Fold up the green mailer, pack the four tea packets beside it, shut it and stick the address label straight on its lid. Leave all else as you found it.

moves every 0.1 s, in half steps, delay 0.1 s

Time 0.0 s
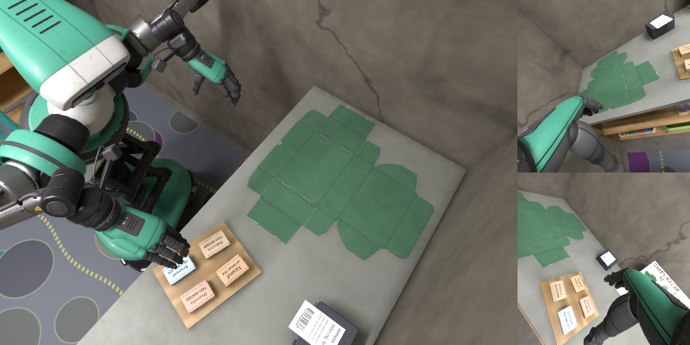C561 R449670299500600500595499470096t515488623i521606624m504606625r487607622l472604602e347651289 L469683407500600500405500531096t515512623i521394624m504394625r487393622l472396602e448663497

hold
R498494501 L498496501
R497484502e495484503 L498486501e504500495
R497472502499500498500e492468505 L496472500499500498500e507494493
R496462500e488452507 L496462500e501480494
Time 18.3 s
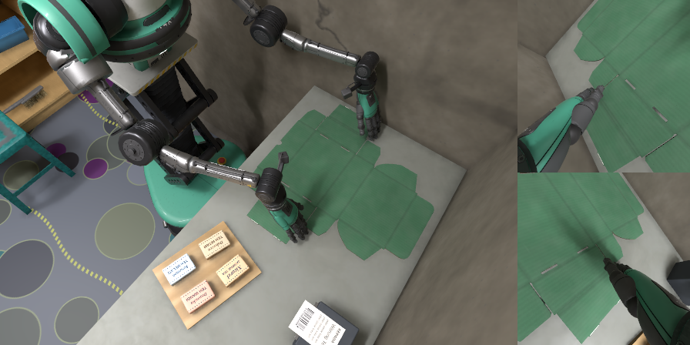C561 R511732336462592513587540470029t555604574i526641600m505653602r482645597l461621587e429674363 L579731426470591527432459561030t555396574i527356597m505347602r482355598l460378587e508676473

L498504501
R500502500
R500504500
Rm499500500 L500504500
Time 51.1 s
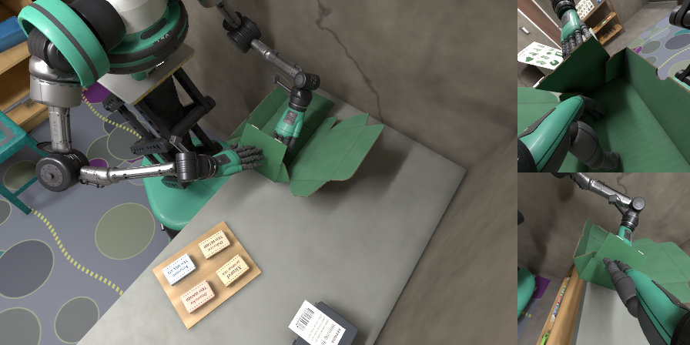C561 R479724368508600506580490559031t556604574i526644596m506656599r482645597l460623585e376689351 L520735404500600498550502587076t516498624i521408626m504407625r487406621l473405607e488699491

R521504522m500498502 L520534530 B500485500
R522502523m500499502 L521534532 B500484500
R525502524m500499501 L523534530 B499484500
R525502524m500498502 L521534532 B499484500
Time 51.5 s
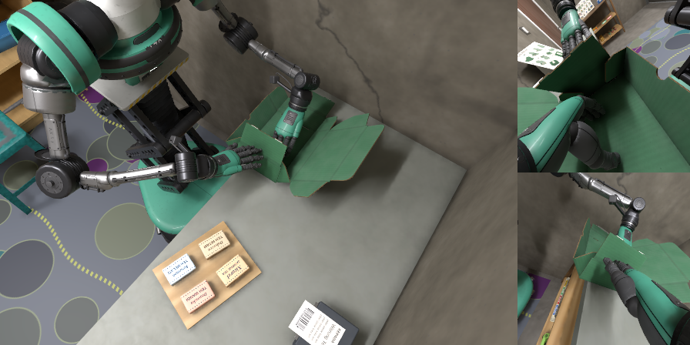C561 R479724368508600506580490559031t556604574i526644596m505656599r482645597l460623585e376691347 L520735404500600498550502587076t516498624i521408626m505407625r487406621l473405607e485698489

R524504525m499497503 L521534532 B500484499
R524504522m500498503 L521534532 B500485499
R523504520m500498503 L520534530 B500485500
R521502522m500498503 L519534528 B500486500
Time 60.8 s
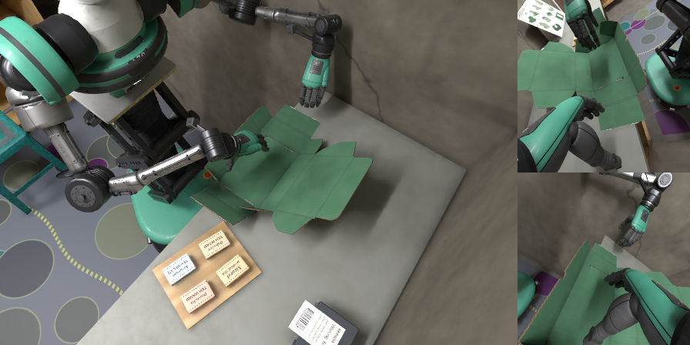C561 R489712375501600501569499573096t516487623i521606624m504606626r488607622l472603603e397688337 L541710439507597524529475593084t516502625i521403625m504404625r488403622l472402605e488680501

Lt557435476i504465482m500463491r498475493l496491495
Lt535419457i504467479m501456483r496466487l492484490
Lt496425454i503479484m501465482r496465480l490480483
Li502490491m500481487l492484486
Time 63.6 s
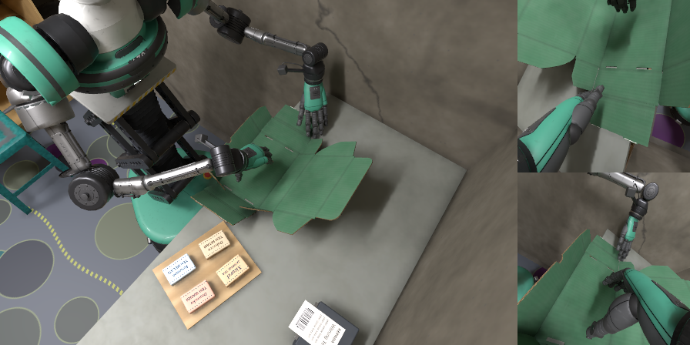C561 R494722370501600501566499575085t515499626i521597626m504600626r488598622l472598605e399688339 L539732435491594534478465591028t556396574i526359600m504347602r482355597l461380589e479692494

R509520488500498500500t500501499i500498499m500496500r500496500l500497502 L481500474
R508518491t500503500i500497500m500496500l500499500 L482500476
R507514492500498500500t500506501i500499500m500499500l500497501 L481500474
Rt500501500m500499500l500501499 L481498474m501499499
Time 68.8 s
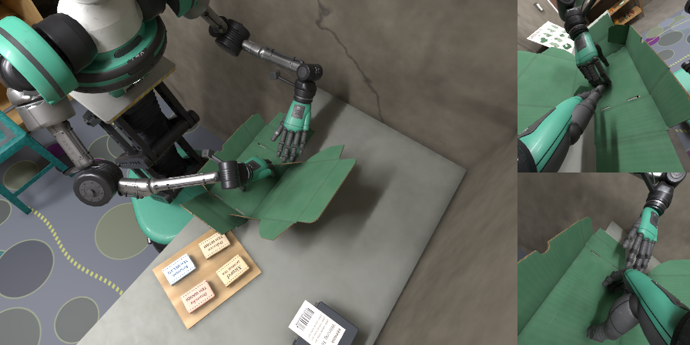C561 R496736368501600500565499576078t515501624i521593626m504594625r488594622l472595607e400690342 L526730406501600502531498595028t556396574i527359600m505346602r482355597l461379588e478696483

Lm500500499
Li500498497
Rt497501499 L516492511503500500500i500499498
L529482528506500498500m500501501l499498497
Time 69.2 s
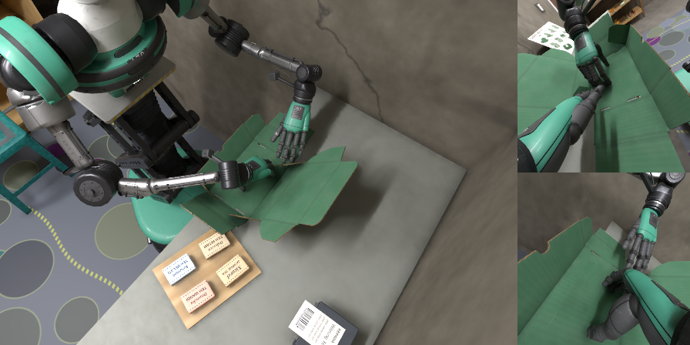C561 R496736368501600500565499576078t515501624i521593626m504594625r488594622l472595607e400690342 L526730405501600502531498595028t555396574i527358599m505346601r482355597l461379588e478696483

L541478541509500498500i500499499
Rm499506501 L546480548512500499500i500499499
Rt497500500 L528478564515498496500
L494476582518496494500i500499498
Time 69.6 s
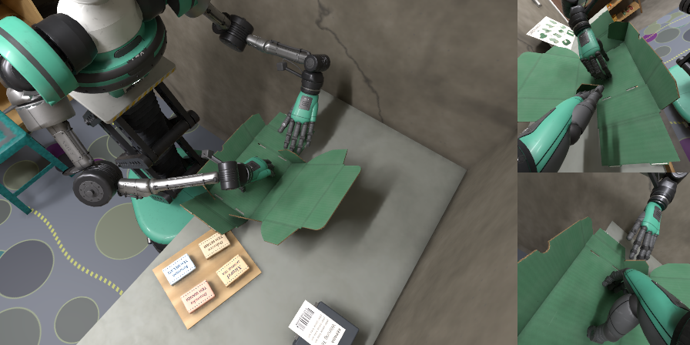C561 R496736368501600500565499576078t515501624i521593626m504594625r488594622l472595607e400690342 L533726414502600507531492595028t555396574i527359600m505347602r482355597l461380588e483692485

Rt496500501m499505501 L468476594521496494500i500498497e470492570
L459480599519496496500e460492573
L454492598513498498500e448492577
L448506594e432494576
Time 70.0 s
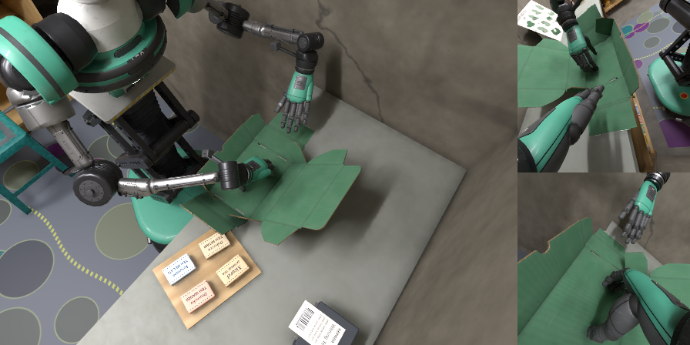C561 R496736368501600500565499576078t515500624i521593626m504594625r488594622l472595607e400690342 L528720434507598520527479594028t555396574i527357598m505347602r482355597l461380588e477690500

L441514585e419496566
L434520572500502503500e411498555
L427526556498504504500e406500541
Rt499502500m500502500 L424530542497504502500
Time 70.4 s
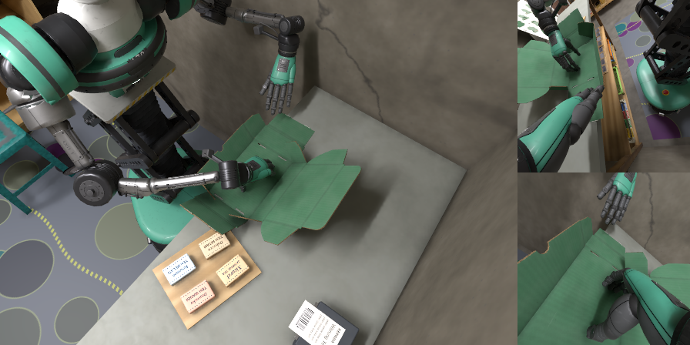C561 R496736368501600500565499576078t515500625i521593626m504593625r488594622l472595607e400690342 L516722454507597522527477593029t555396574i527357597m505347602r482355597l461380588e460689514

Rt500506500i500497500m500499500 L426532531497502502500
Rt500509501i500495501m500497500 L427532523495502504500
Ri500496500 L446532498
Rt500507501i500498500m500498501 L471530469500502503500
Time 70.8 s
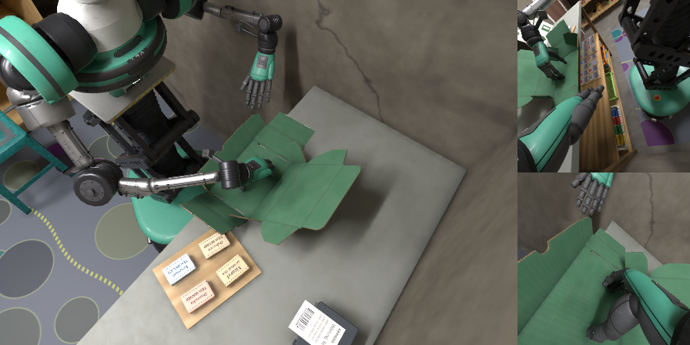C561 R496736368501600500565499576078t515500624i521592626m504593625r488594622l472595607e400690342 L499728461507598519530480593029t555396574i527357597m505347602r482355597l461380588e440688520

Rt500506500 L494524452
Rt500505500m500499500 L509514448
Rt499504500i500501500 L529496453498500501500
R495528496503500500500t499503500 L550478460496500501500e558520471
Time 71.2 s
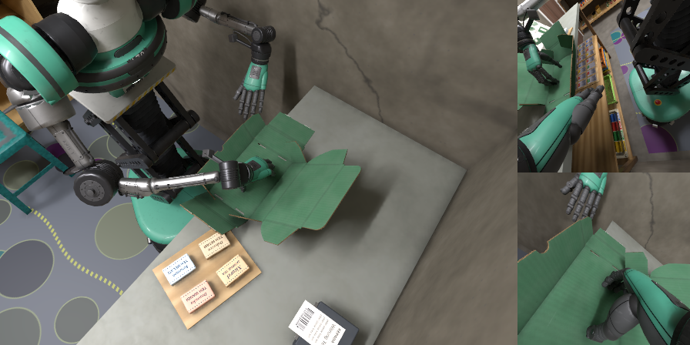C561 R496736368501600500565499576077t516500624i521591626m504593625r488594622l472595607e400690342 L495733453506598518531481593029t555396574i527357597m505347602r482355597l461380588e441690517

L557472457492500503500r500501501
Rt499502501 L553474447491500504500
L540478437490500503500r499501501
Rm500500501 L523484430488498504500
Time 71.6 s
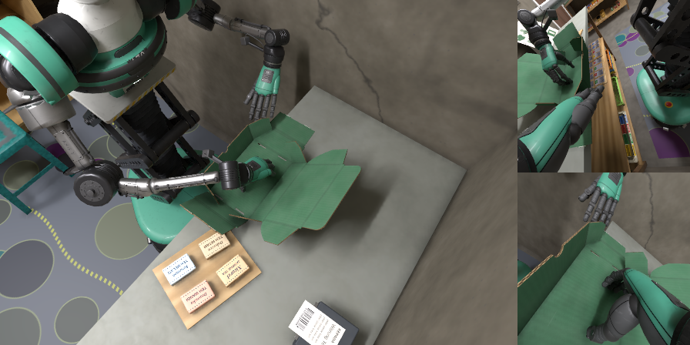C561 R496736368501600500565499576078t516500624i521591626m504593625r488594622l472595607e400690342 L506728444504599514531486594029t555396574i527357597m505347602r484357599l460380588e454694511

Ri500502500 L500494427488498504500m499501501r498498498
L480506430490498503500r500498499
Rt499502500 L465516444490500503500m499497497
L460522460490500503500i501498497m500498499e463516488
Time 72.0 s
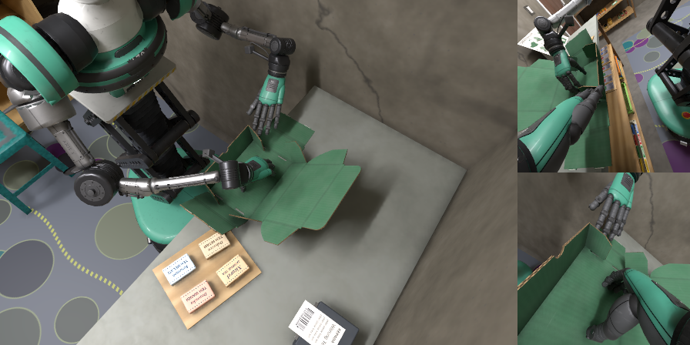C561 R497736368501600500565499576078t516499624i521592626m504593625r488594622l472595607e400690342 L506727429501600506531494595027t555396574i526358599m504348603r482355598l460380588e459697503

Rt499504500i500499500 L472518479i501498498r500500499
Rt499503500 Lr500498498
Li502499499r500499499
Lm500500499r500501500
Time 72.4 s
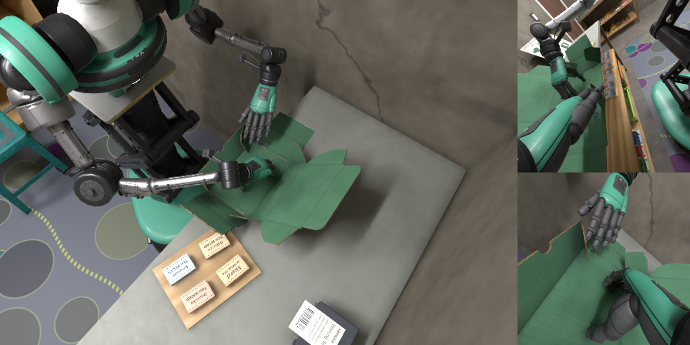C561 R496736368501600500565499576078t516500624i521592626m504593625r488594622l472595607e400690342 L500730423500600501531499595030t555396574i526356596m504346602r482355597l460380588e454699501

Rt499502501i500501500 Lr500502501
L516494505502500499500m500500499
L533484517506500498500i501500500r500499500
L544482535509500498500m500500501
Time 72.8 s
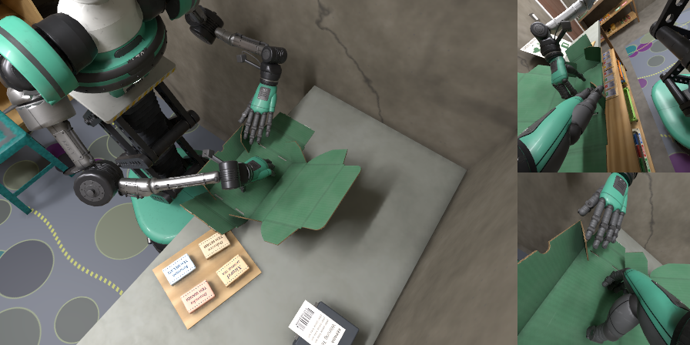C561 R496736368501600500565499576078t516500624i521593626m504593625r488594622l472595607e400690342 L501729424501600502531498595030t555396574i527356596m504347601r482356597l460379588e455699502

L542486549508498497500
L537490565501492492500i500501501r500501500
Rt499503500i500499500 L529494578490486487500r500501500e446492538
L508520574477486480500i499500501m500500499e394498532
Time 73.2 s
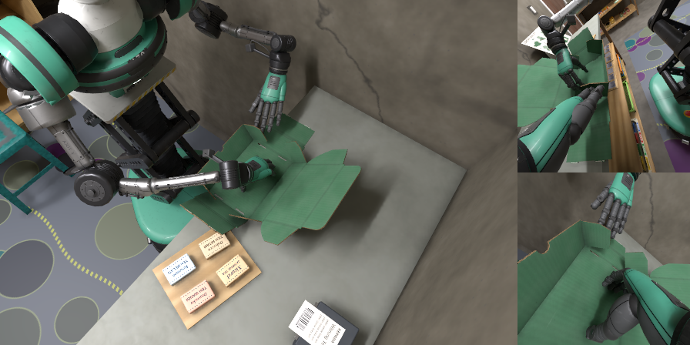C561 R497736368501600500565499576079t516499624i521593626m504593625r488594622l472595607e400690342 L510726435504600505528494596029t555396574i528356596m504346602r482355598l460379588e457696506

L483556563468488474500m500499499r500501500e353498518
L464580552467490473500m500500499r500501500e343492498
L455594539469494473500i500500499r500497496e364482493
L462600523477496480500i500499498m500501501e416478501
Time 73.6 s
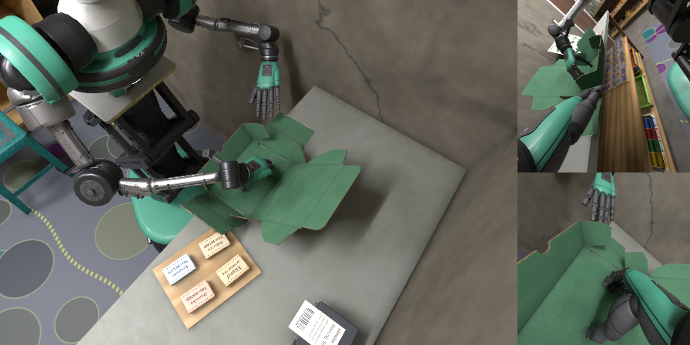C561 R496736368501600500565499576078t516500624i521592626m504593625r488594622l472595607e400690342 L508735449521597485519511598030t555396574i527356597m504346601r483360603l460379588e430695510

Rt499502501 L474604512485498486500i500499499e467480513
L498590497i500500501e505498506
Ri500501500 L517568482e528516491
L533536470
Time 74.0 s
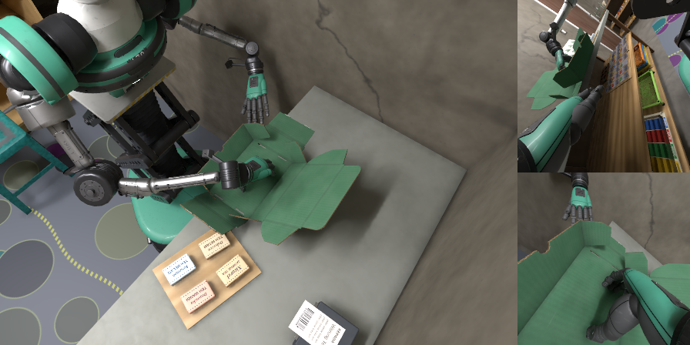C561 R496736368501600500565499576078t516500624i521592626m504593625r488594622l472595607e400690342 L502756452532591474518521596030t555396574i527355596m504347602r483358602l460379588e420692511

L542506466502500499500
Rt499504500i500499500 L532474473
Rt499505500i500498500m500499500 L516448485
Rt499506500 L510436490
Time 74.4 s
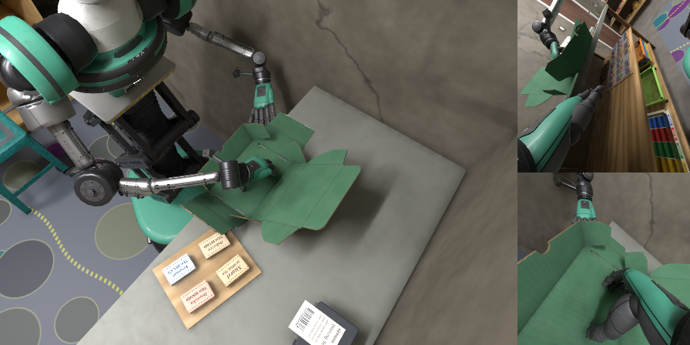C561 R497736368501600500565499576079t516499624i521593626m504593625r488594622l472595607e400690342 L509758446533591474519521596029t555396574i527356597m504347602r483358602l460379588e427695508

Rt499505501i500499500m500500501 L516438488
Rt499504501 L533458477
Rt499503501 L549480465m499499499l499498497
Ri500501500 L557484462502498506500
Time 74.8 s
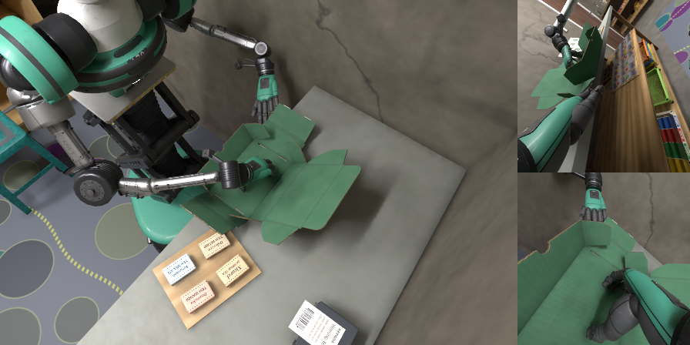C561 R496736368501600500565499576078t516500624i521592625m504593625r488594622l472595607e400690342 L513746444533591475519520596028t555396574i527356597m506348604r483358602l461379588e430695511

Rt499502500i500501500 L555476466504496512500m498499498
L542456473507496522500m498498498
L528438481511498534500
L515434474515510536500m499498497
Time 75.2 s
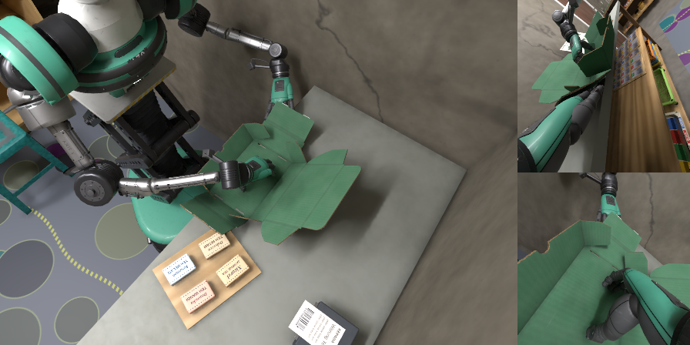C561 R497736368501600500565499576079t516499624i521593626m504593625r488594622l472595607e400690342 L523741437525594478515519597029t555396574i527356597m504348603r483358602l460379588e445697508

L503440460514522535500i500502502e600486477
L490450450512526526500m500503502e583490470
L478462444511522514500i500501500m500497495
L469476443509514506500i500498498m501495493
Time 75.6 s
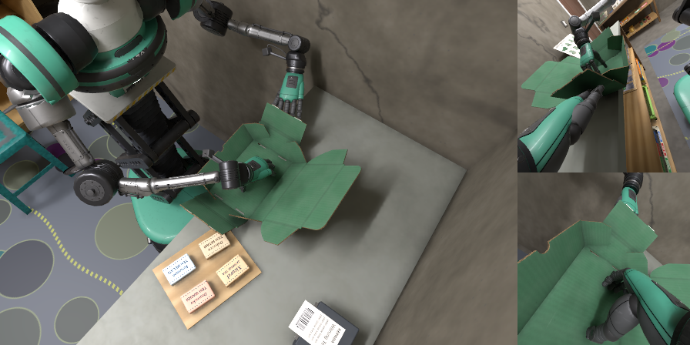C561 R497736368501600500565499576079t516499624i521593626m505592625r488594622l472595607e400690342 L523728429500599486524513596026t555396574i527359600m503350606r483358602l460379588e465694505

L469488449506506501500i500496495m502494490
L479496466i500497497m503494490
L492498486500502500500
Lm504493490
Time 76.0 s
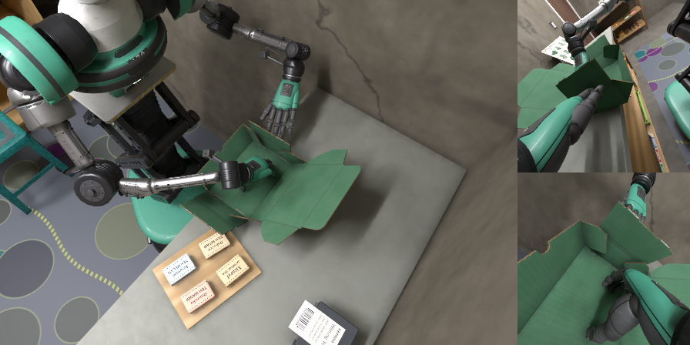C561 R497736368501600500565499576079t516499624i521593626m504592625r488594622l472595607e400690342 L517724420497600492529509595027t555396574i527356597m502351605r483358602l460379588e469694501

Lm504491489
Lm504491489
Li500500499m503496496
Lm503498499
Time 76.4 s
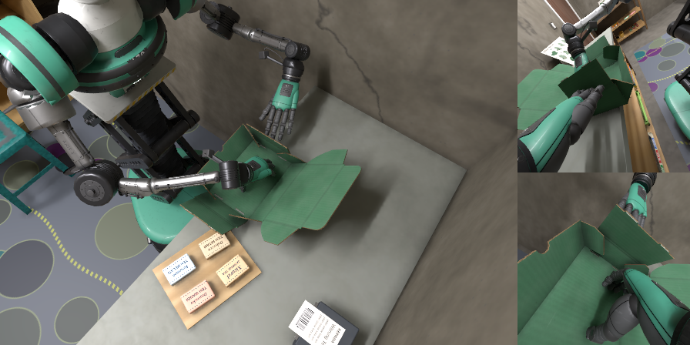C561 R497736368501600500565499576079t516499624i521593626m504592625r488594622l472595607e400690342 L516724420497600492530509595030t555396574i527356597m504345597r483358602l460379588e470694501

Li500501500m502500502
hold
Li500500501m502501502
Lm501502502
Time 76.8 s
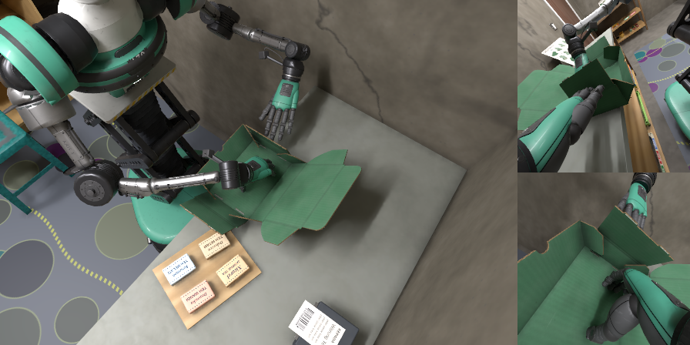C561 R497736368501600500565499576079t516499624i521593626m504593625r488594622l472595607e400690342 L516724420497600491530509595030t555396574i526357597m505343597r483358602l460379588e470694501

Lm501502503
Lm501503504
L512508513500498500500i500500499
L526510531498496501500m501501502l500498497
